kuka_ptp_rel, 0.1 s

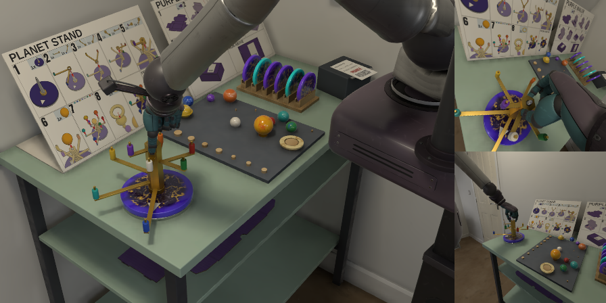R joints -77 60 -41 99 -8 25 105, 483 290 146, 10 11 -99, 76 -65 0, 14, tips 15 27 124, 15 66 126, 6 45 63, -10 43 56, -22 42 51. Torso joints 863. Base. Camera -308 833 764, 60 -57 -56, -69 -72 0

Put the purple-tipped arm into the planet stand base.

GRIP(16.3)
SET_thumb({thumb_x -0.1, thumb_y -2.9, thumb_z 0.1})
SET_index({index_x -0.1, index_y 3.0, index_z 0.2})
